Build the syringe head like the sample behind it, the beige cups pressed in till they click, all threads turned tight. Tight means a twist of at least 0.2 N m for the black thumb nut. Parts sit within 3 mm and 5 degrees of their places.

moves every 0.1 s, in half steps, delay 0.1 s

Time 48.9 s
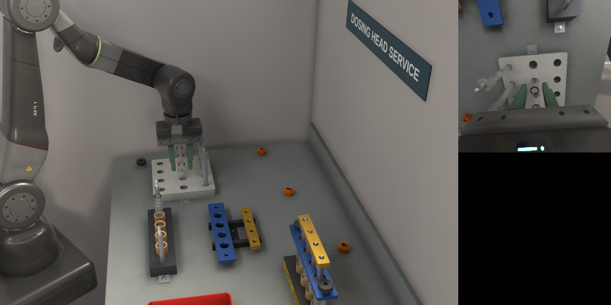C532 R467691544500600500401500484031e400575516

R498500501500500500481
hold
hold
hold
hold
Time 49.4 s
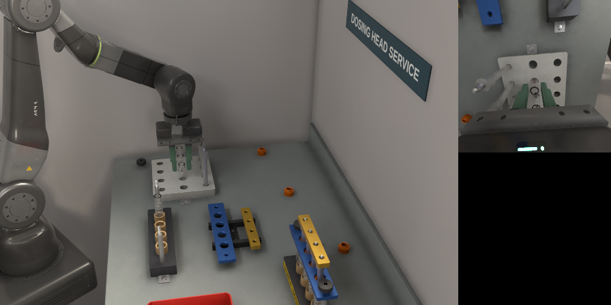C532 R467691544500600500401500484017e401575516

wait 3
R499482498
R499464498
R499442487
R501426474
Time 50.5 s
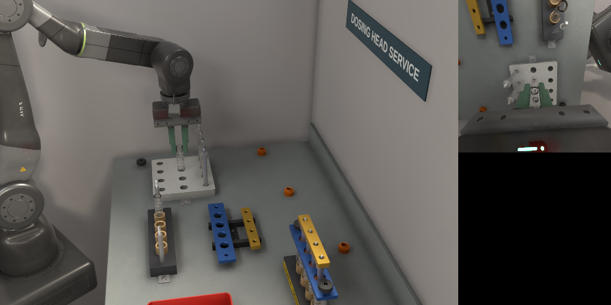C532 R468672534500600500401500484017e390571507

R490458397
R485470392
R478486391
R475504394
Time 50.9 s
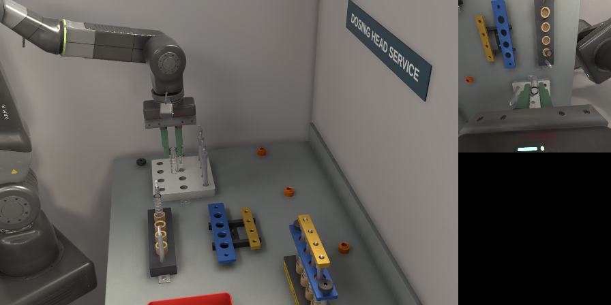C532 R466663512500600501401500484017e380570500

R473532407
R474556426
R482566453
R491564478
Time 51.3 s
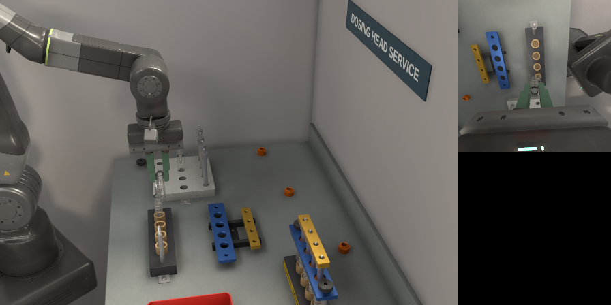C532 R460668493500600500401500484017e377570499

R495548493
R497530499
R498514501
hold
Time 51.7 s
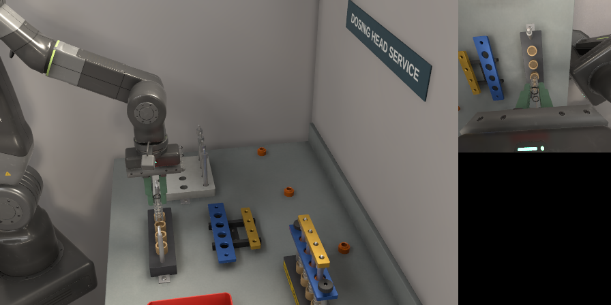C532 R459679490500600500401500484017e382570499

hold
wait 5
R499504503
R499510503
R498514501
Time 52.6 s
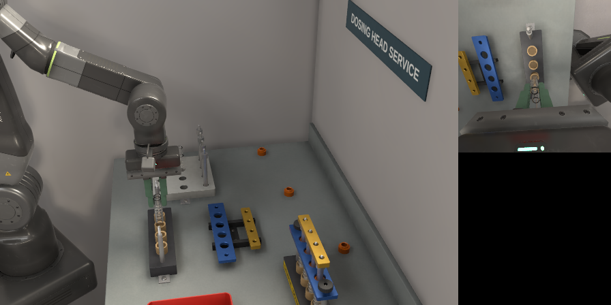C532 R459680490500600500401500484017e382570499

R500516500
R500516500
R498514501
R498508501
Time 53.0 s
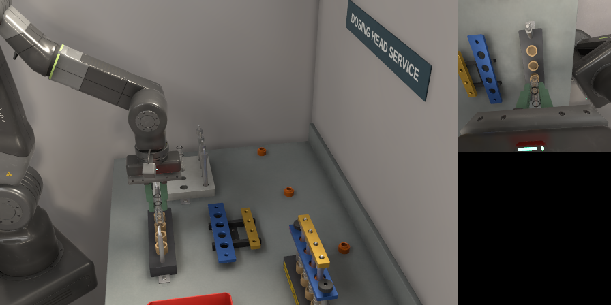C532 R459683490500600500401500484017e385571499

hold
hold
R500500500500500500514
hold
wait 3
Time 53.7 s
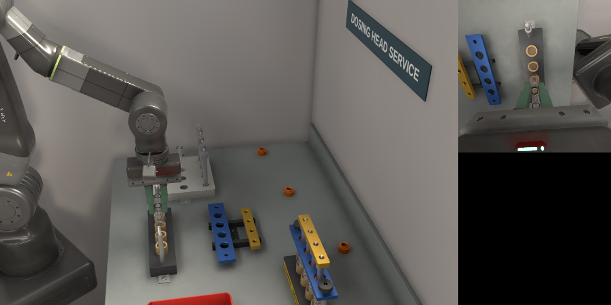C532 R459684490500600500401500484017e385571499

hold
R499492503
R499478503
R499460509
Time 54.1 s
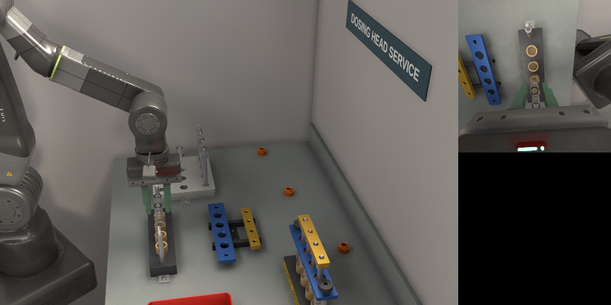C532 R459684490500600500401500484031e385571499

R502442521
R503440546
R506454577
R508472600
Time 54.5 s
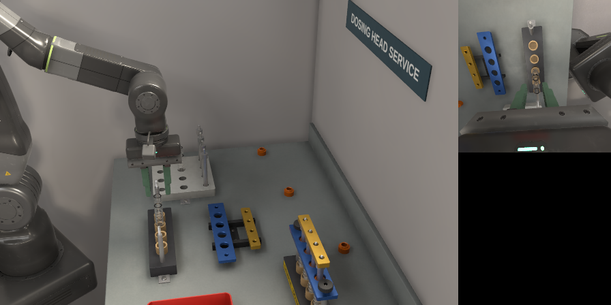C532 R459673495500600500401500484031e378570499

R510488610
R508500610
R508508610
R510516610
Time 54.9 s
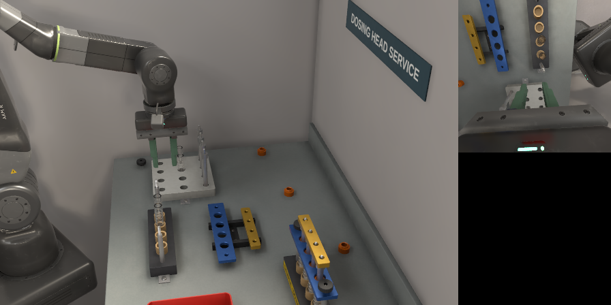C532 R462669517500600499401500484031e380570500

R510522610
R508530606
R509536602
R508540587
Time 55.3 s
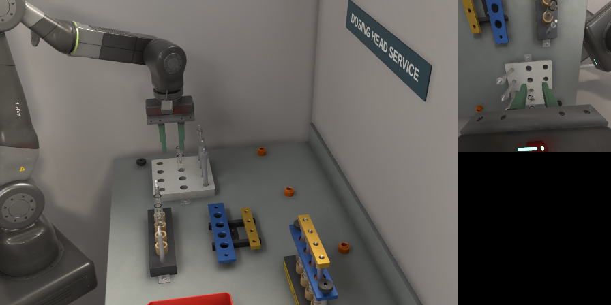C532 R464674540500600499401500484031e389571508

R506542566
R502540540
R502530516
R499518503
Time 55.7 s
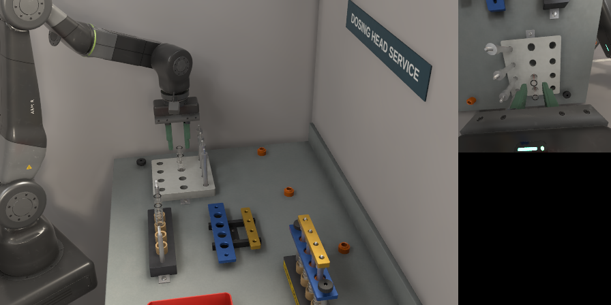C532 R465682555500600499401500484031e397574517

hold
hold
hold
hold
hold
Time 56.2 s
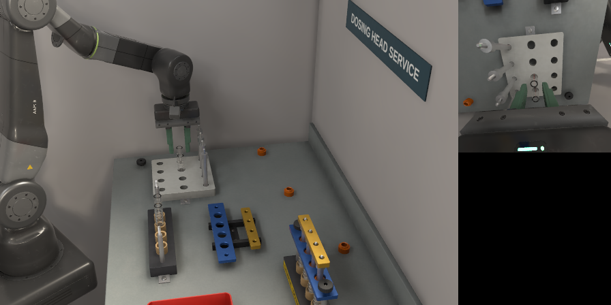C532 R465685555500600500401500484031e398574518

R499500498
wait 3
R499506498
R501516497
R501524497
R499526498
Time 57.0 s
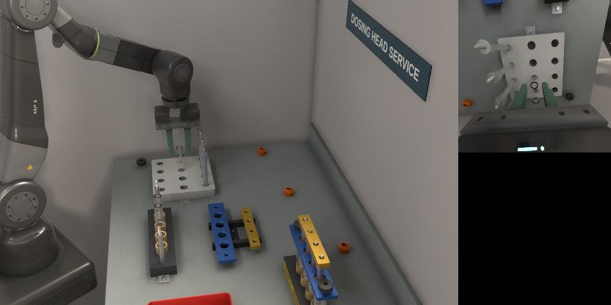C532 R465686555500600500401500484031e399575519

R497522499
R497514499
R500506500
hold
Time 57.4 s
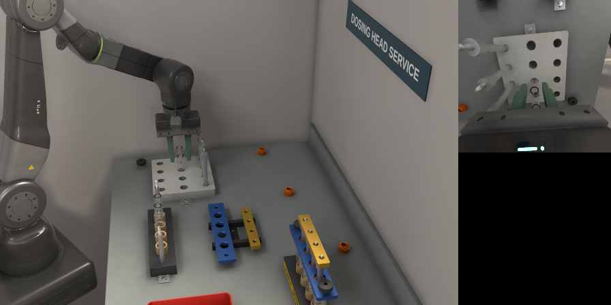C532 R465691555500600500401500484031e401576520

hold
R497498499500500500481
hold
hold
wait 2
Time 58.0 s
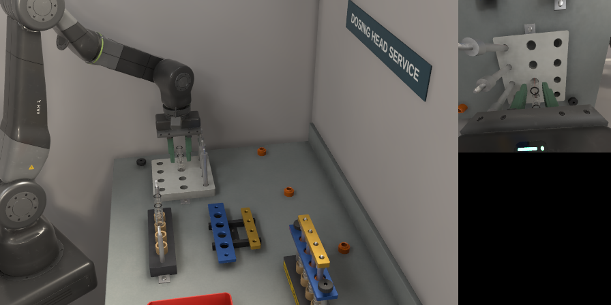C532 R465691555500600500401500484023e401576520

hold
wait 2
R499486498
R499468498
R498446490
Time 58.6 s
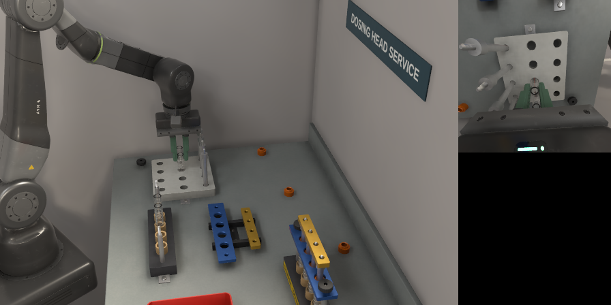C532 R466689554500600500401500484017e401575520

R498430479
R501424452
R500428427
R501438412
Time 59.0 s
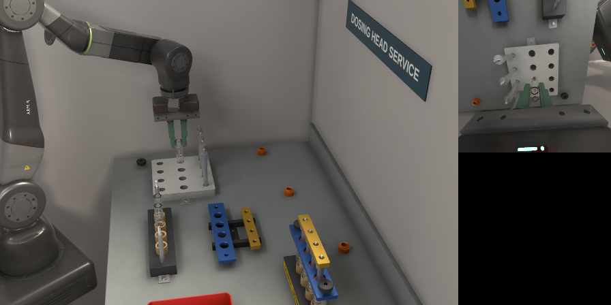C532 R466675547500600500401500484017e394573513

R498450406
R498460400
R495466397
R494474395
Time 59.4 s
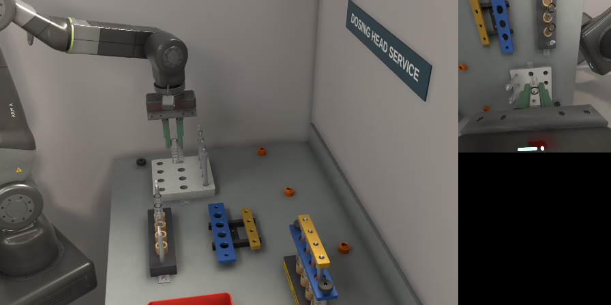C532 R465665527500600500401500484017e385571503

R492480394
R492488394
R490494395
R489508393
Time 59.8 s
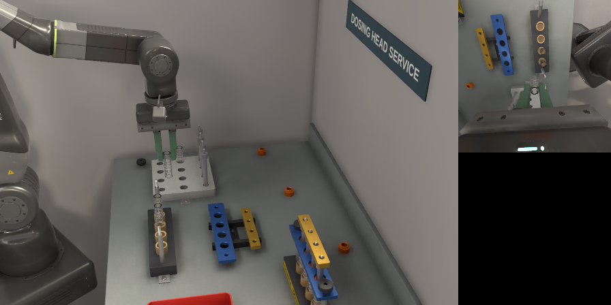C532 R464661504500600501401500484017e378570499

R487520398
R488540413
R491558431
R493566460
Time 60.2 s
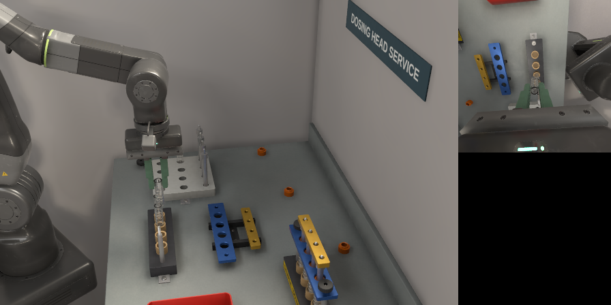C532 R461667484500600500401500484017e377570498

R496562484
R499544498
R500528500
R498512501
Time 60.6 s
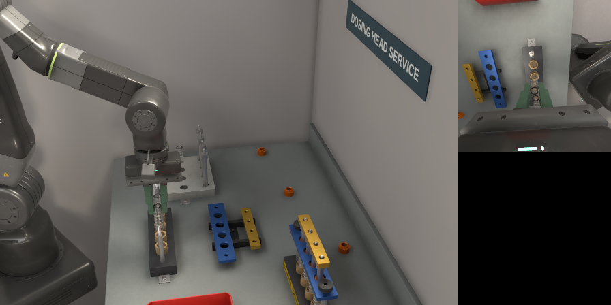C532 R460678481500600500401500484017e384571498

hold
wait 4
R499500503
hold
hold
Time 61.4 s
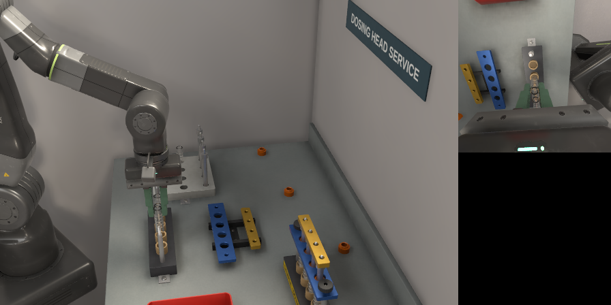C532 R460679481500600500401500484017e384571498

hold
R500504500
R500510500
R500514500
R498516501
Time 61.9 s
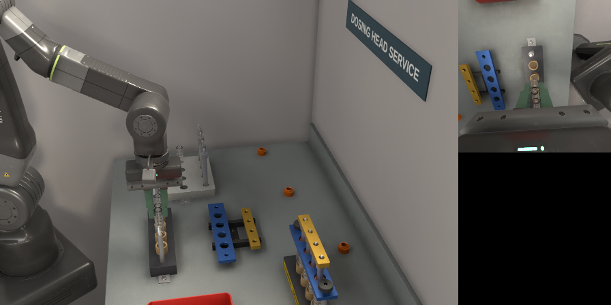C532 R460681481500600500401500484017e385571498

R498516501
R498514501
R499508503
hold
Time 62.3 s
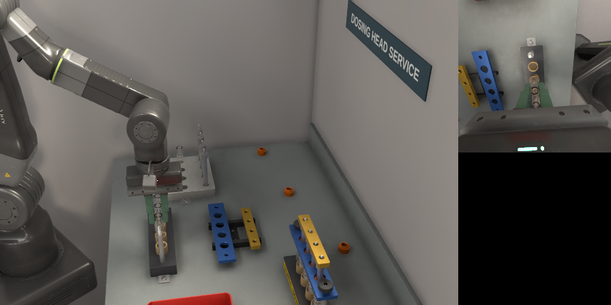C532 R460684481500600500401500484017e387571498

hold
R498500501500500500514
hold
hold
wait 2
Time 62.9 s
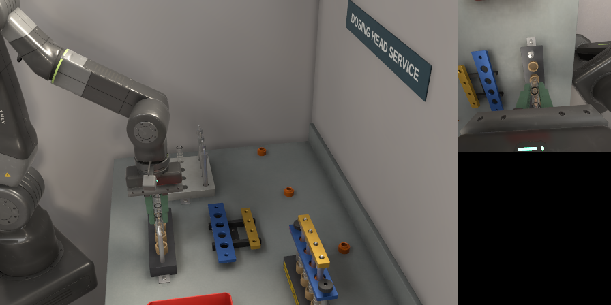C532 R460684481500600499401500484025e387571498

hold
R501498502
R501486502
R499472503
R499454513
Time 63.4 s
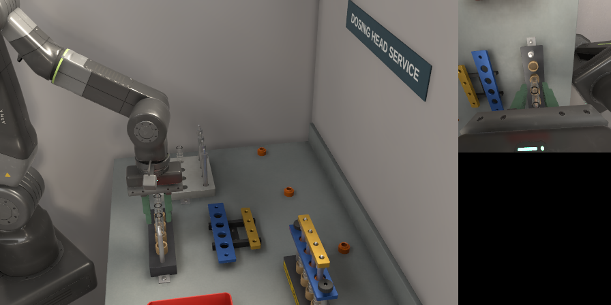C532 R460683481500600499401500484031e387571498

R499444530
R501450559
R502462585
R503476602
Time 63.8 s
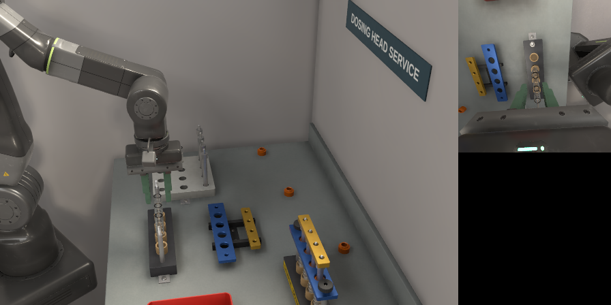C532 R461673487500600499401500484031e380570499

R502486606
R502496606
R502502606
R503508608
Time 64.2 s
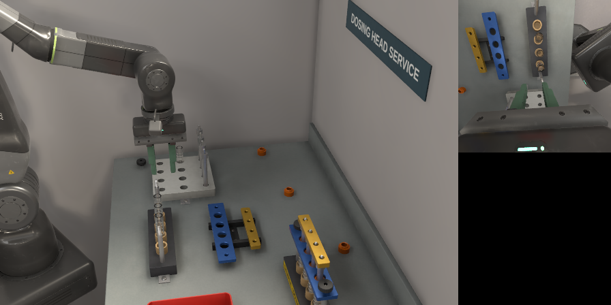C532 R461669509500600499401500484031e379570499

R503510608
R502514606
R504516606
R503522604
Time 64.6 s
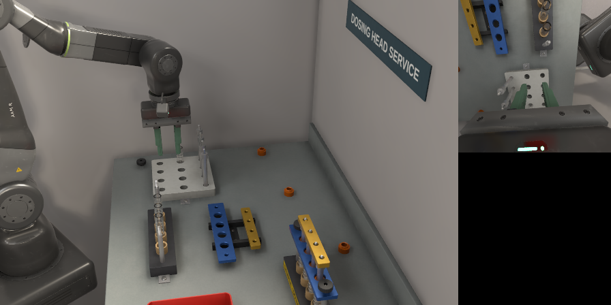C532 R462671532500600499401500484031e385571504

R503524604
R502528600
R503532591
R502536572
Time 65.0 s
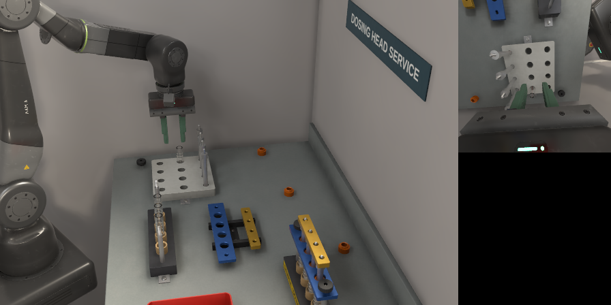C532 R463676554500600499401500484031e393573514

R501536549
R499530524
R498522507
R499512498502500499500
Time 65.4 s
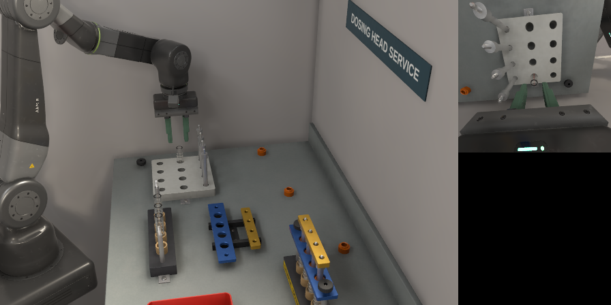C532 R463683565500600499401500484031e398575522

hold
hold
hold
hold
hold
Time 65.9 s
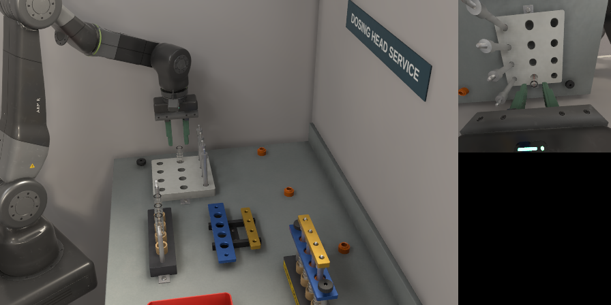C532 R464685565500600500401500484031e399576522

hold
R499498498
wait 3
R499506498
R499516498
R501524497
R499528498
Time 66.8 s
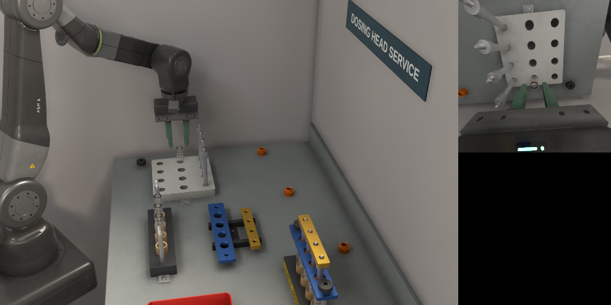C532 R464686565500600500401500484031e400576523

R499522498
R498514501
R499506498
hold
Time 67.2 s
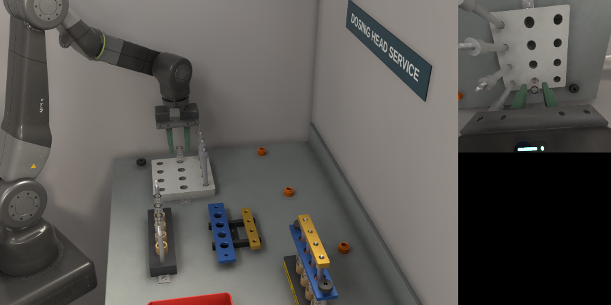C532 R464691565500600500401500484031e402577525

hold
R498498501502500499481
hold
R497498499500500500500
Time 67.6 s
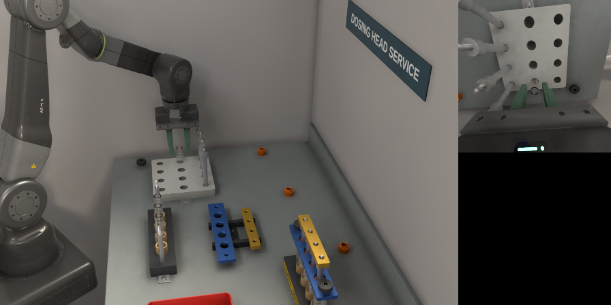C532 R464691565500600500401500484031e402577525

hold
hold
hold
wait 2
R500484500
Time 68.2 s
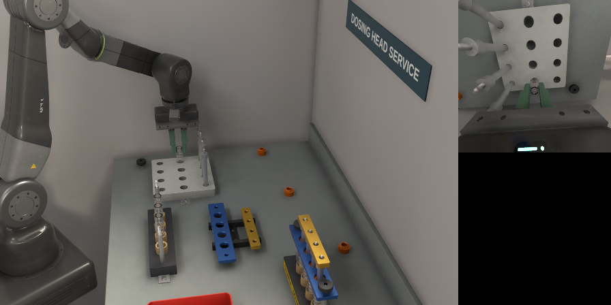C532 R464691565500600500401500484017e402577525

R499466498
R499446485
R499432470
R502428444
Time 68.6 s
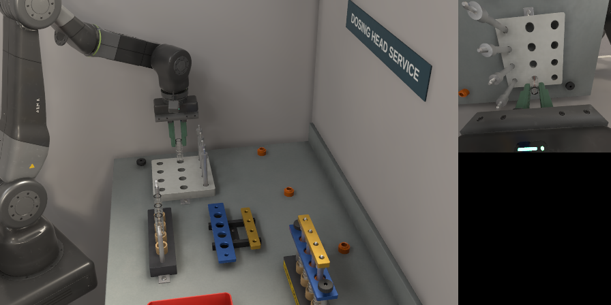C532 R464683563500600500401500484017e399575522

R503434419
R501444403
R501452397
R500460393
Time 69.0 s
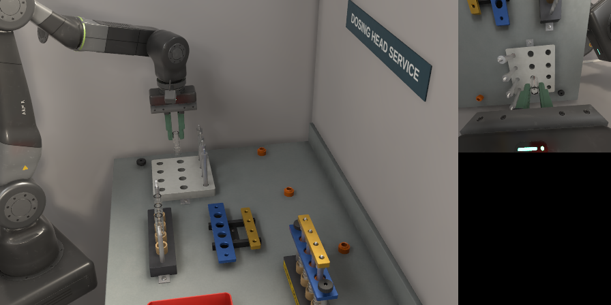C532 R464670546500600501401500484017e390572510

R499466391
R498470389
R498474389
R498480387
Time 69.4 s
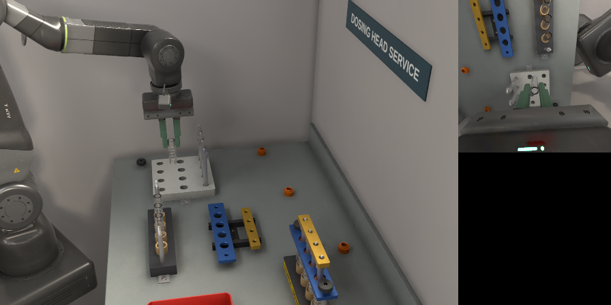C532 R464662523500600501401500484017e382570501

R498484387
R497492386
R497498386
R495508386
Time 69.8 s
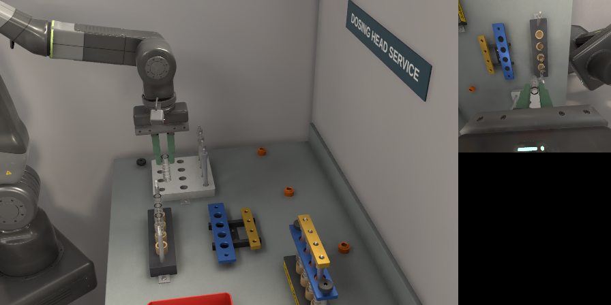C532 R463660498500600501401500484017e376570499

R495520391
R495542403
R495560420
R496568450
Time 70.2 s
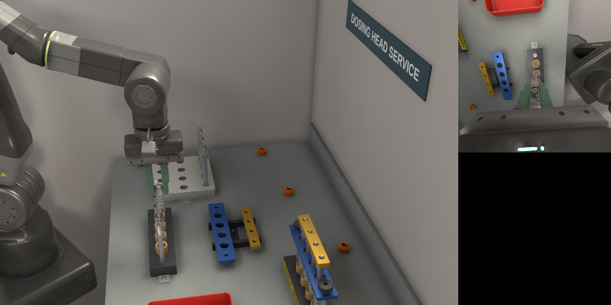C532 R462666477500600501401500484017e379570498

R498566477
R498550494
R497532499
R498514501
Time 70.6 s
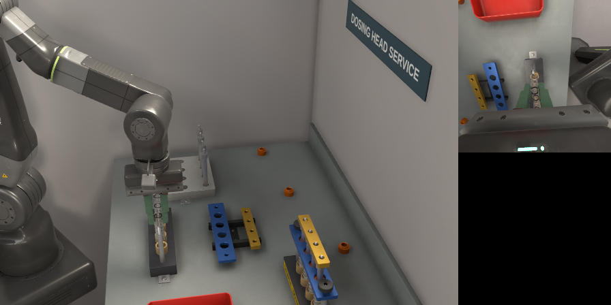C532 R462678472500600500401500484017e387571497

hold
hold
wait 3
R500500504
hold
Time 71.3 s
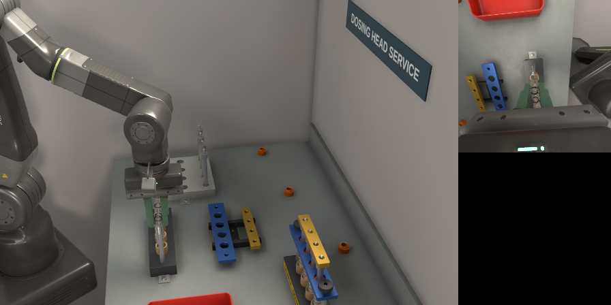C532 R462679472500600500401500484017e388571497

hold
hold
R500502500
R499506498
R497510499
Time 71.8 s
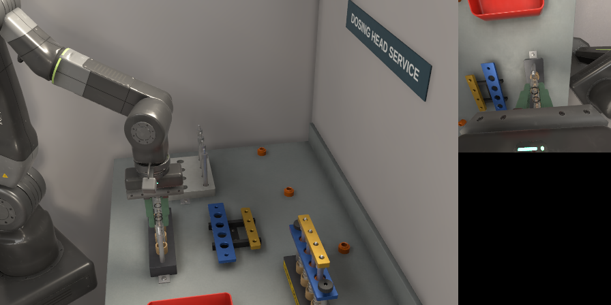C532 R462679472500600500401500484017e388571497

R498512501
R499514503
R499514503
R498514501
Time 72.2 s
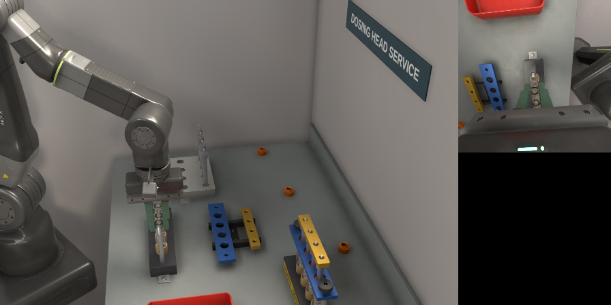C532 R462682472500600500401500484017e389571497

R500510500502500499500
hold
R498500501500500500500
hold
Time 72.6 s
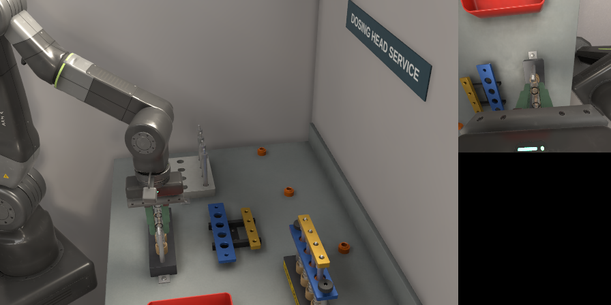C532 R462684472500600501401500484017e391571497

hold
R498500501500500500514
hold
hold
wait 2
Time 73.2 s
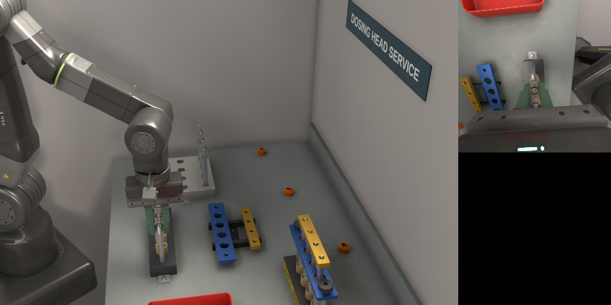C532 R462684472500600501401500484027e391571497

hold
R501492502
R501478502
R507466502500500500507
